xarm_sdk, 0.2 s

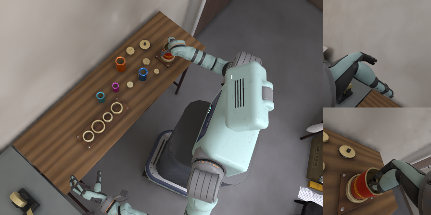R 367 -450 96, 2 -4 -100, 48 -87 5, 4, tips 14 26 104, 14 49 106, 6 38 53. L 400 369 381, 67 -68 -28, -73 -57 -37, 81, tips 13 10 103, 18 -89 104, 3 -89 105. Base. Camera 202 380 1448, 4 -33 -94, -91 -40 10
right.set_servo_cartesian([366.8, -450.0, 95.6, 177.2, 0.2, 29.0])
right.set_gripper_position(47)
right.move_thumb(14.4, 26.4, 104.1)
right.move_index(13.9, 48.9, 106.0)
right.move_middle(5.6, 38.1, 52.8)
left.set_servo_cartesian([399.9, 368.6, 381.1, -127.1, -62.0, -101.8])
left.set_gripper_position(850)
left.move_thumb(12.7, 10.2, 103.3)
left.move_index(17.8, -89.0, 104.3)
left.move_middle(3.4, -89.5, 105.3)
base.move(0.0, 0.0, 0.0)

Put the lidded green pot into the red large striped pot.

right.set_servo_cartesian([366.5, -450.3, 95.2, 177.3, 0.2, 28.9])
right.set_gripper_position(0)
right.move_thumb(15.2, 34.9, 101.6)
right.move_index(14.6, 39.7, 102.8)
right.move_middle(5.6, 38.1, 52.6)
left.set_servo_cartesian([400.1, 368.4, 381.1, -127.1, -62.0, -101.8])
base.move(-0.1, 0.0, 0.0)
